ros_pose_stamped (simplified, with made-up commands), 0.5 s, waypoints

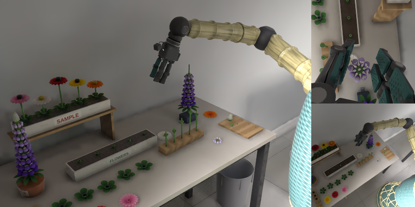R 790 -135 303, 30 30 -90, 71 -70 0, 41. Camera 155 1092 863, 42 -79 -45, -89 -46 -2
pose: {position: {x: 0.7905, y: -0.1351, z: 0.3030}, orientation: {x: -0.899, y: -0.378, z: -0.202, w: 0.084}}
gripper: {position: 0.0410}

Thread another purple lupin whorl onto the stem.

pose: {position: {x: 0.7495, y: -0.2707, z: 0.3511}, orientation: {x: -0.909, y: -0.356, z: -0.201, w: 0.077}}
gripper: {position: 0.0409}
